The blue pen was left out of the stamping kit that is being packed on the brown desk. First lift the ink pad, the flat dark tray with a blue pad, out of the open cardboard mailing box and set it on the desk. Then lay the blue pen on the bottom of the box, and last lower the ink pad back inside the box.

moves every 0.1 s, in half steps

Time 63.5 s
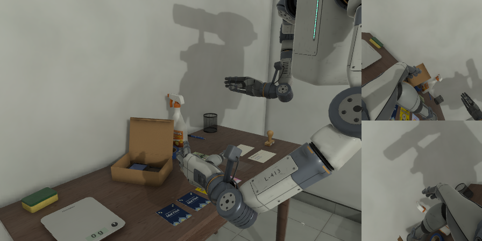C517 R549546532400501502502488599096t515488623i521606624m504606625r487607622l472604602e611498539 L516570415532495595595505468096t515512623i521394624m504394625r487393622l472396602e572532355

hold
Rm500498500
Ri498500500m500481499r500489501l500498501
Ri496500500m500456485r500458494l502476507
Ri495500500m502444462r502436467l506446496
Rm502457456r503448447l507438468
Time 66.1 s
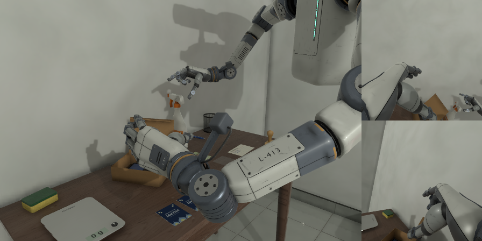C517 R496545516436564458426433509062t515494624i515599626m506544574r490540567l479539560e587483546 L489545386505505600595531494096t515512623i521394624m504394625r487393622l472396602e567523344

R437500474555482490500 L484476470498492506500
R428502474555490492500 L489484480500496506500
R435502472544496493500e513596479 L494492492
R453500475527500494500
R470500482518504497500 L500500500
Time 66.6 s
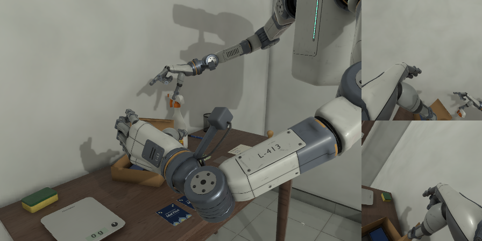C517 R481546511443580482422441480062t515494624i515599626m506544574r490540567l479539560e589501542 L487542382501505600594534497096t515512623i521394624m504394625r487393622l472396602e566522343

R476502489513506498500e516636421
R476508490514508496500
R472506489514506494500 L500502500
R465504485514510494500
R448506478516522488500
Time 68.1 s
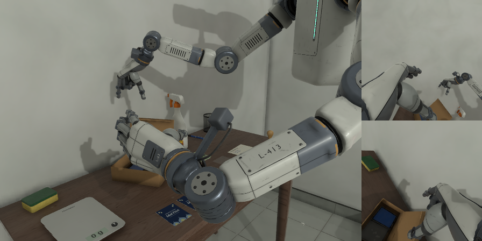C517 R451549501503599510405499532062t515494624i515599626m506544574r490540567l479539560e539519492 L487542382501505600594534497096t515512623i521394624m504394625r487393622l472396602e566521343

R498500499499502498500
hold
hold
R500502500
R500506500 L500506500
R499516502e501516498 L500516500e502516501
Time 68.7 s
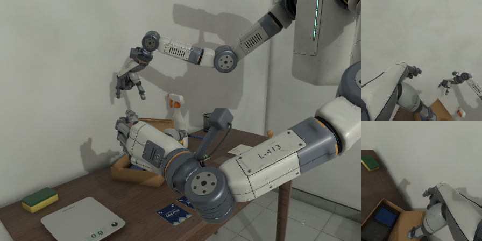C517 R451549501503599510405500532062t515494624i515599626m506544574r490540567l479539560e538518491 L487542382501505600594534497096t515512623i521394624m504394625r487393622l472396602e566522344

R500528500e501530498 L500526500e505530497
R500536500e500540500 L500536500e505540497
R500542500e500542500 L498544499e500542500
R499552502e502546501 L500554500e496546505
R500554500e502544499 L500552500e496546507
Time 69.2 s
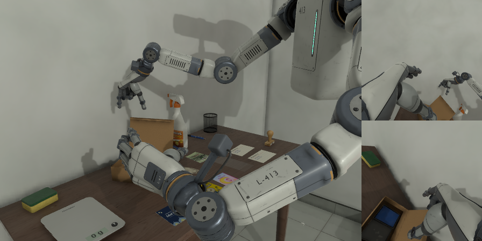C517 R451558501503599510405500532062t515494624i515599626m506544574r490540567l479539560e538529491 L487552382501505600594534497096t515512623i521394624m504394625r487393622l472396602e566532344

R500550500e502544501 L500548500e499544504
R500540500e500542500 L498540499e501542498
R500540500e500542500 L500542500e503542497
R500540500e500542500 L500542500e502542499
R500544500e500542500 L500544500e502544501
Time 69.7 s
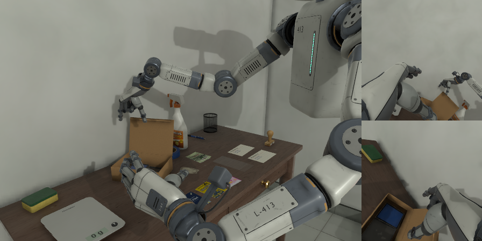C517 R451571501503599510405500532062t515494624i515599626m506544574r490540567l479539560e538541491 L487564382501505600594534497096t515512623i521394624m504394625r487393622l472396602e566544344

R500544500e500542500 L500542500e502542501
R500544500e500542500 L500542500e502542499
R500542500e500542500 L500542500e502542499
R500542500e500542500 L500544500e502544501
R500540500e500542500 L500542500e502544499
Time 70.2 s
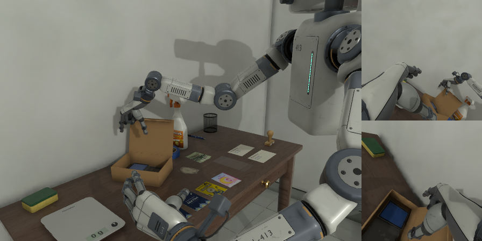C517 R451584501503599510405500532062t515494624i515599626m506544574r490540567l479539560e538552491 L487577382501505600594534497096t515512623i521394624m504394625r487393622l472396602e566556345

R500542500e500542500 L500542500e502542499
R500544500e500542500 L500544500e501542498
R500544500e500544500 L498544499e500544500
R500540500e500542500 L498540499e503542497
R500530500e498540499 L500530500e509540492
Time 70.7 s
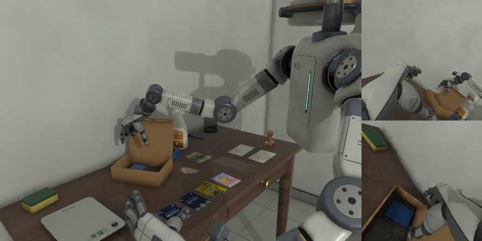C517 R451596501504599510405500532062t515494624i515599626m506544574r490540567l479539560e538564491 L487589382501505600594534497096t515512623i521394624m504394625r487393622l472396602e566568344

R500520500e498528499 L500520500e508526494
L500510500e504512499
hold
hold
hold
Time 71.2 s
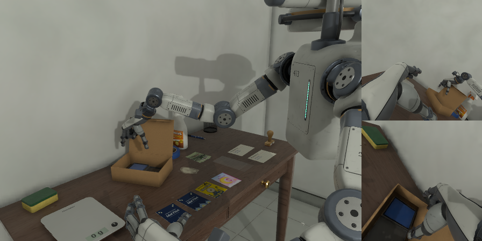C517 R451598501503599510405500532062t515494624i515599626m506544574r490540567l479539560e538568491 L487592382501505600594534497096t515512623i521394624m504394625r487393622l472396602e567572344

R501512498
R501522496
R499538496e508506509
R499552496e509506511
R501566498
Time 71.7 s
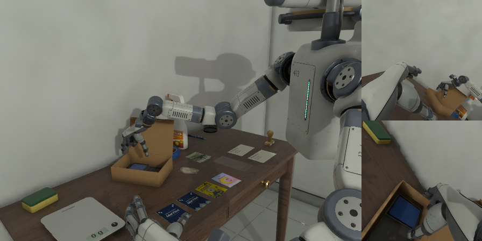C517 R451608500504599510405500532062t515494624i515599626m506544574r490540567l479539560e539569492 L487592382501505600594534497096t515512623i521394624m504394625r487393622l472396602e566572344

R501572496
R501568496
R501558498
R502546501
R500530500
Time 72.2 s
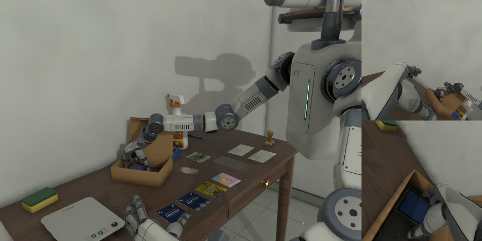C517 R451623500504599510405500532062t515494624i515599626m506544574r490540567l479539560e540571490 L487592382501505600594534497096t515512623i521394624m504394625r487393622l472396602e566572344

R500518500
R500510500
hold
hold
R500502500t500510500i500490499
R500498500t500513495i500489496
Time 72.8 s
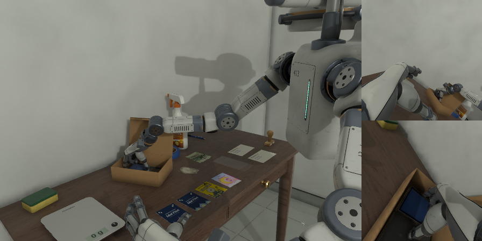C517 R450625500504599510405500532057t515497624i515594626m506544574r490540567l479539560e540571490 L487592382501505600594534497096t515512623i521394624m504394625r487393622l472396602e566572344

Rt500513494i500490494
Rt501510492i500498501
Rt501508502i501492502m500500499r500500499l500500499
Rt500509506i501483501m500500497r500500497l500500497
Rt500511506i502477498
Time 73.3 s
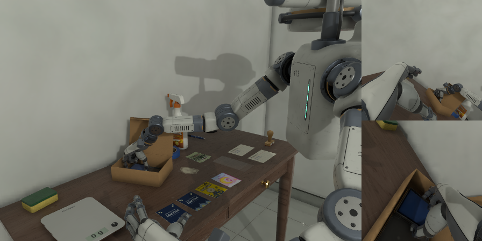C517 R450624500503599510405500532045t515505623i515588624m506544573r490540565l479539558e540571490 L487592382501505600594534497096t515512623i521394624m504394625r487393622l472396602e566572344

R502502501t500515502i501481498m500500497r500500497
Rt501518500i501483497m500500497r500500497l501501497
Ri501485498m500500497
Ri501484498m500500497r500500497
R500496500i501484498m500500497r500500497l500500498
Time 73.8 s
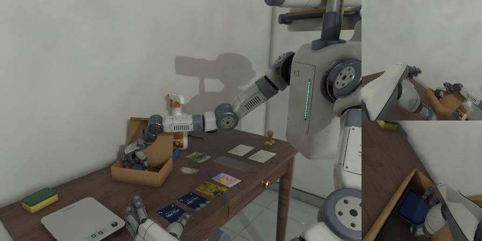C517 R451624500505599509405501532045t515505624i515587623m506544568r490540561l479540555e540570490 L487592382501505600594534497096t515512623i521394624m504394625r487393622l472396602e566572344

R500484500501500502500
R499464502m501500497r500501497l500500498
R498442499
R499428496m500500497l500501498
R498424487
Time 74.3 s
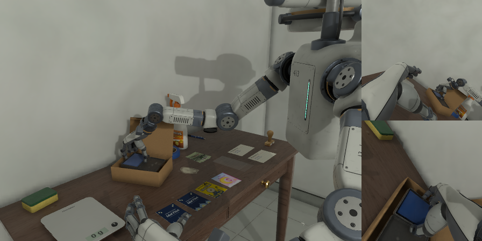C517 R451610499503599510405500533045t515505624i515587623m507544564r490541557l478541552e540570491 L487592382501505600594534497096t515512623i521394624m504394625r487393622l472396602e566572344

R499434468m500501498r500501499
R499452448e489486496
R501472429e487484500
R502486419r499502499l500501499e487490481 L500500500
R501494408
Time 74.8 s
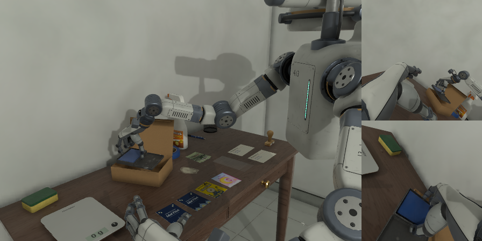C517 R451601482503599510405500533046t515505624i515587623m507545563r490542556l478542551e537568489 L487592382502505600594534497096t515512623i521394624m504394625r487393622l472396602e566572344

R500500404
R501508406500498500500
R502514413
R501528427
R499540448e496492472
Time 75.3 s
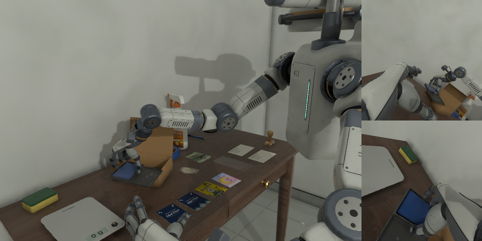C517 R451606459503599510405500532046t515505624i515587623m507545563r490543556l478542551e535566475 L487592382501505600594534497096t515512623i521394624m504394625r487393622l472396602e566572344

R501556469e497494489
R502564488e499498498
R501566498e498498499
R500558500e497496497
R502544501e497496497
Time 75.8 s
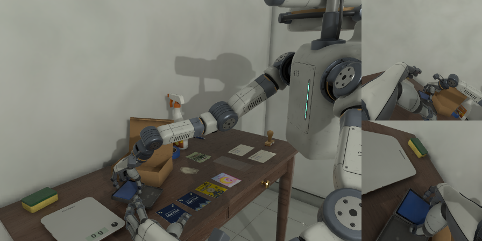C517 R451622456503599510405500532046t515505624i515587623m507545563r490543556l478542551e534565473 L487592382501505600594534497096t515512623i521394624m504394625r487393622l472396602e566572344

R502530501e497496497
R499518502e497496497
R500510500e496498499
R500508500
hold
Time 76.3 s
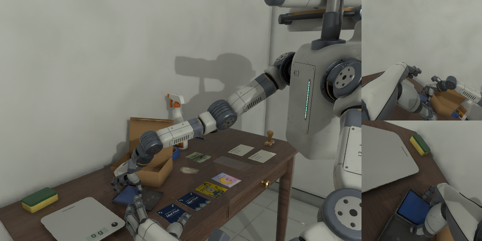C517 R451625456504599509405501532046t515505624i515587623m507545563r490543556l478542551e533563472 L487592382501505600594534497096t515512623i521394624m504394625r487393622l472396602e566572344

hold
Rt501513500i501488499
R500502500t500504500i500496500
Rt501499501i500501502
Rt501497501i500503503
Rt501495500i500504502
Rt500492500i500508501m500499505r500498504l501498503
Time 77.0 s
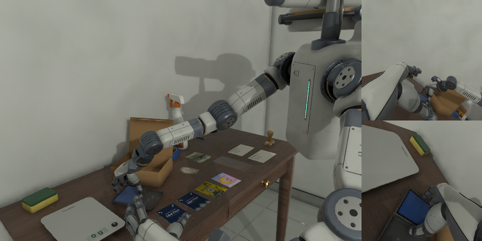C517 R451625456504599510405500532051t515501625i515591625m507545563r490543556l478542551e534563472 L487592382501505600594534497096t515512623i521394624m504394625r487393622l472396602e566572344

Rt500492499m500499506r500499504l501497505
Rt500497500m500500506r500498507l501498506
R500498500m499500506
R499490502m499500506r500500503l500500504
R501478502r500500502l500499502
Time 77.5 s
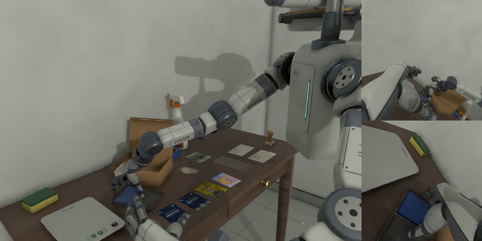C517 R451624456503599510405500532060t515496624i515597626m506544572r490541563l478540557e534564473 L487592382501505600594534497096t515512623i521394624m504394625r487393622l472396602e566572344

R508464502m500500502r500500502l500500502
R516452503499502502500t500506500i500495500r500499502l501500501
R534448506503506505500t500510496i500489493
R555454513504508507500t500512492i500489492r500500501
R576466519503510511500t500512486i501487483
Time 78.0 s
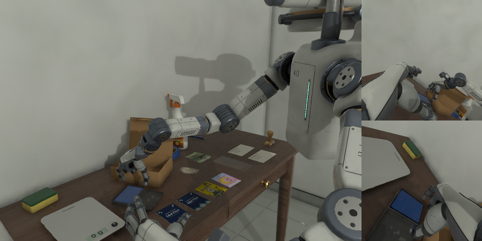C517 R458612458499599511406495535044t516506621i515586621m506544574r490540566l479539559e539570482 L487592382501505600594534497096t515512623i521394624m504394625r487393622l472396602e566572344

R589476525504512514500t500510485i501489487
R595484531504514516500t501512489i501490491e562542559
R600488537503516518500t501512495i501490498
R595492546505518518500t501510498i501495499
R591496553504520520500t500503500i500495500
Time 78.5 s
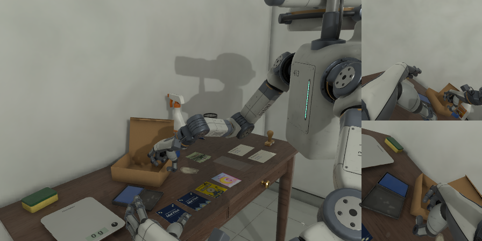C517 R483608467485598515414479547018t517523607i517570608m506544574r490540566l479539559e557582498 L487592382502505600594534497096t515512623i521394624m504394625r487393622l472396602e566572344

R586498562502520521500i500498500
R580500573500522521500e578504566
R571502582499524523500t500501500e577490570
R563506588497524522500t500502499i500497499e579480570
R556506599495524522500t500501500i500499500e578468572
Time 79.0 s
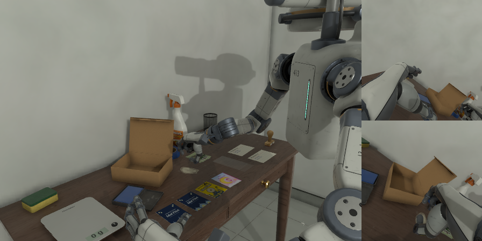C517 R503607487468593519432463563016t516525607i517568608m506544574r490540566l479539559e578581516 L487592382501505600594534497096t515512623i521394624m504394625r487393622l472396602e566571344

R548506604494524519500t501501500e571456570
R542506609492524519500i500501500e563444567
R532504606489524515500e552436562
R528504607488524513500e539428558
R524502612486524510500
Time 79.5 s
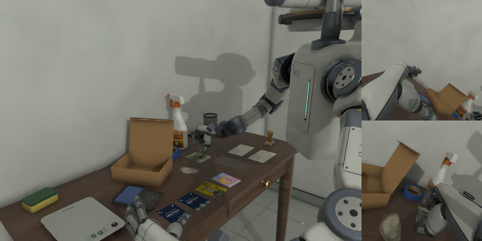C517 R513608513458588519451460578015t517526607i517568608m506544574r490540566l479539559e595565534 L487592382501505600594534497096t515512623i521394624m504394625r487393622l472396602e566572344

R524502608488522507500
R522500607486522504500
R521500596486520504500
R517500587487516502500e523442515
R517500581487516500500e552490493
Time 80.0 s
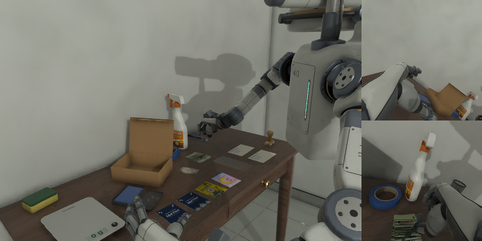C517 R519609542456589515470470591015t517526607i517568608m506544574r490540566l479539559e599543544 L487592382501505600594534497096t515512623i521394624m504394625r487393622l472396602e566572344

R520500592486518498500e573520479
R523500601484518497500e568532470
R526504606484518497500e551534472
R528506607484518497500e528532477
R529512611485518495500e510534482
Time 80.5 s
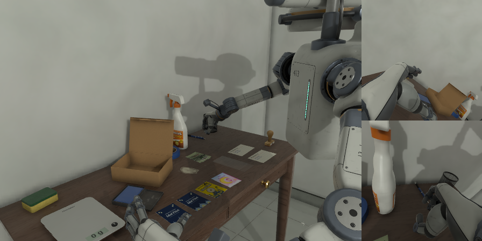C517 R525610570460591507485486598015t517526607i517568608m506544574r490540566l479539559e614550537 L487592382501505600594534497096t515512623i521394624m504394625r487393622l472396602e566572344

R529516609485518493500e490528491
R528520601485516493500e478512504
R524520587487514494500e471494514
R518512564493510496500e473488515
R512508541497506497500
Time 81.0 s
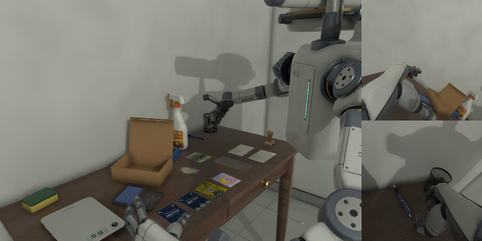C517 R532615594465594500497499600015t517526607i517568608m506544574r490540566l479539559e609552538 L487592382501505600594534497096t515512623i521394624m504394625r487393622l472396602e566572344

R506504521498504499500
R502502507
hold
hold
R491504501
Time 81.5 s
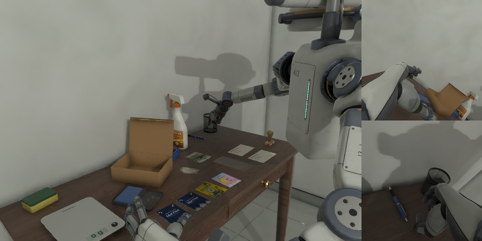C517 R533616597465594500499500600015t517526607i517568608m506544574r490540566l479539559e608551539 L487592382501505600594534497096t515512623i521394624m504394625r487393622l472396602e566571344

R480510502
R463516505
R449522510
R444526512e431506508
R444528512e430512502
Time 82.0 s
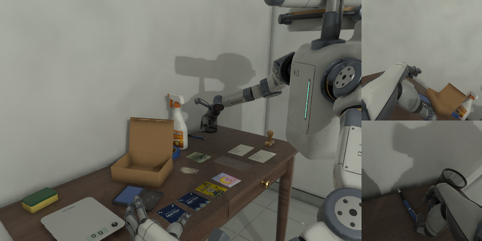C517 R521621599466594500499500600015t517526607i517568608m506544574r490540566l479539559e595553541 L487592382501505600594534497096t515512623i521394624m504394625r487393622l472396602e566571344

R451532510
R460540507
R474540503
R487532500
R496522499500498500500
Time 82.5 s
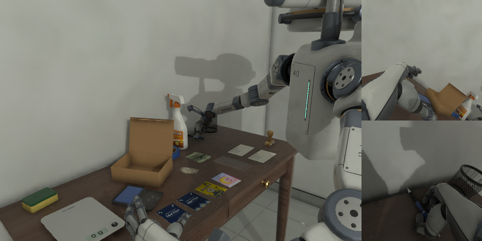C517 R514630601465594500499500600015t517526607i517568608m506544574r490540566l479539559e581561537 L487592382501505600594534497096t515512623i521394624m504394625r487393622l472396602e566572344

R498514499
R500506500
hold
hold
Rt500505500i501495500
hold
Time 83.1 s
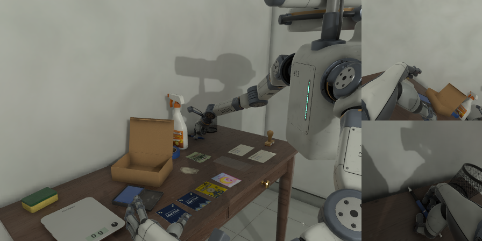C517 R514631601465594499498500600014t518526606i517567607m506544574r490540566l479539559e580562536 L487592382501505600594534497096t515512623i521394624m504394625r487393622l472396602e566572344

hold
Ri500495500
hold
Rt499502500i500496500
Rt499503500i500496500
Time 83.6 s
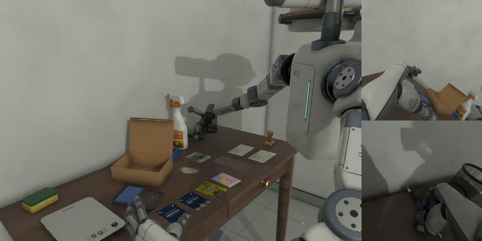C517 R514631601466594500498500600006t518531606i518561607m506544574r490540566l479539559e580562536 L487592382501505600594534497096t515512623i521394624m504394625r487393622l472396602e566572344

Ri500496500
Rt500504500i501496500
Ri501495500
Rt500501499i500499499
Rt500503498i500497498m500500498r500500498l500500498
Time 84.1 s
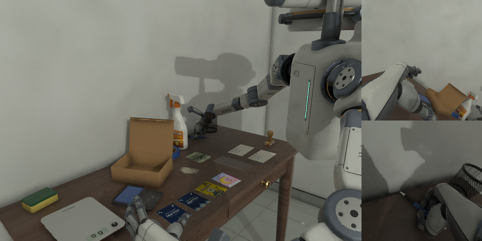C517 R514631601466594500498500600001t518534606i519557608m506544574r490540566l479539559e580562536 L487592382501505600594534497096t515512623i521394624m504394625r487393622l472396602e566572344

Rt501505497i501495496m500500497r500500497
Rm500500497l501500497
Rt501506498i501494498m500500497r500500497
Rt500503500i500497500m500500497r500500497l501501498
Rt500502500m500500497l500500498
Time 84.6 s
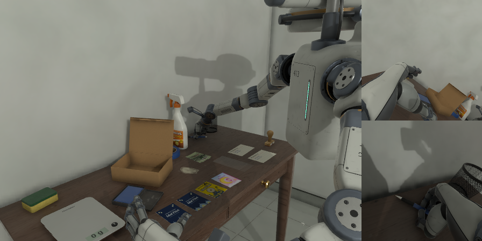C517 R514631601466594500498500600000t517536605i519555607m506544569r490540562l479540556e580562536 L487592382501505600594534497096t515512623i521394624m504394625r487393622l472396602e566572344

Rt501503500m500500497r500500497l500500498
Rt501504499i501496498m500500497l500500498
Rt501505498i501495497m500500497r500501497l500501498
Rm500500497l500501498
Rt501505498r500501498l500501498
Rt501506498i501494497m500501498r500501498
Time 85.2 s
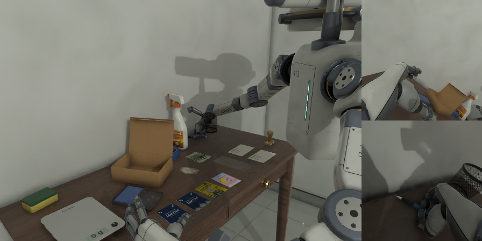C517 R514631601466594500498500600000t517536605i519555607m506544564r490541557l478541552e580562536 L487592382501505600594534497096t515512623i521394624m504394625r487393622l472396602e566572344

Rl500501499
R500502500
Rr500502499
R500498500
R500490500
R500476500t501505499i501495498
R503462497502502501500t501502500i500497499
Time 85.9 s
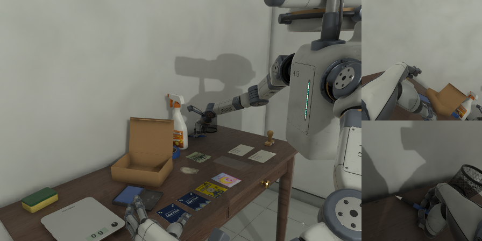C517 R514629601466594500499500600000t517536605i519555607m506545563r490543556l478542551e582560537 L487592382501505600594534497096t515512623i521394624m504394625r487393622l472396602e566572344

R513454483505502504500m500500501r499499501l501500501
R523456467508500507500m500500502r500499502
R529468446512500508500l501499501e579490501
R536478436515500511500t501503498i501496497r500500501e586518480
R543486429519502512500t501504498i501495497e586536464
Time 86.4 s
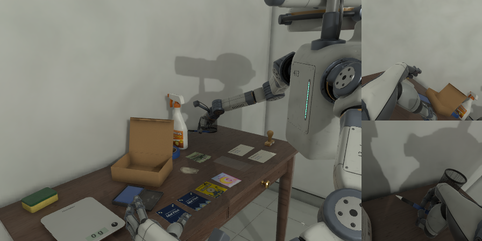C517 R520619590460591509500490600000t518536606i519556608m506545564r490542557l479541552e601557538 L487592382501505600594534497096t515512623i521394624m504394625r487393622l472396602e566572344

R547490414524502516500t501505497m500500499r499501499l500501499e587548447
R542494402526502516500t501506497i501494497e579554432
R533498397524502516500e563554425
R521500396521500515500m500500499r500500499e546550426
R514500393519500514500t501506498i501493497e532546428
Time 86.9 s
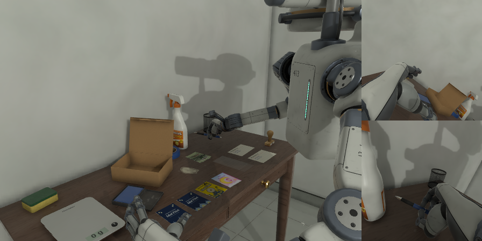C517 R529616565448580529505468595000t517536606i519555608m506545563r490543557l478542552e620570521 L487592382501505600594534497096t515512623i521394624m504394625r487393622l472396602e566572344

R504498392515500511500e518542434
R494496389514500510500e507540437
R485492391510498507500e495538442
R478488393507498504500e487536446
R473484391504498501500e477538447
